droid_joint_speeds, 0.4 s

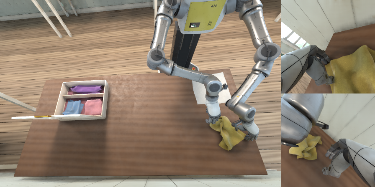R joints 74 34 -79 92 44 -67 75, 741 -21 123, 0 0 -100, 99 14 0, 38, tips 14 24 134, 25 78 135, 7 78 135, -11 79 132. L joints 77 24 -98 52 58 -67 106, 842 194 19, 0 0 -100, -69 -72 0, 53, tips 13 -17 134, 25 -85 136, 6 -85 135, -11 -86 132. Torso joints 713. Base. Camera 996 -382 999, -44 -7 -89, 2 100 -9

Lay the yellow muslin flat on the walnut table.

[0.00, 0.00, 0.00, 0.00, 0.00, 0.00, 0.00, 0.64, 0.000, 0.000, 0.000, 0.000, 0.000, 0.000, 0.000, 0.000, 0.000, 0.000, 0.000, 0.000, -0.01, -0.01, 0.00, -0.01, -0.01, 0.01, 0.00, 0.49, 0.000, 0.000, 0.000, 0.000, 0.000, 0.000, 0.000, 0.000, 0.000, 0.000, 0.000, 0.000, 0.000, 0.000, 0.000, 0.000]
